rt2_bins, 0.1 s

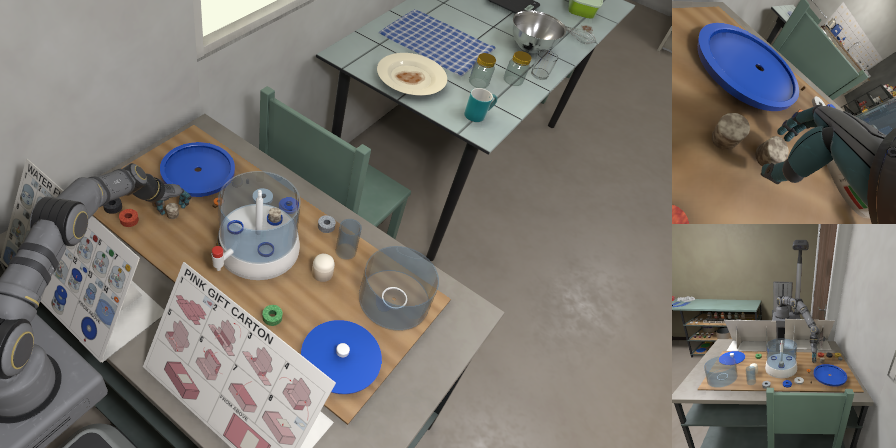R 644 246 42, 2 6 -100, 97 -26 0, 45, tips 12 10 104, 20 68 105, 5 68 105. Base. Camera -48 -699 1317, 57 34 -75, 61 -78 11

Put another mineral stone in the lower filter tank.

0 128 128 128 129 128 128 134 128 130 128 128 126 128 128 126 128 128 128 128
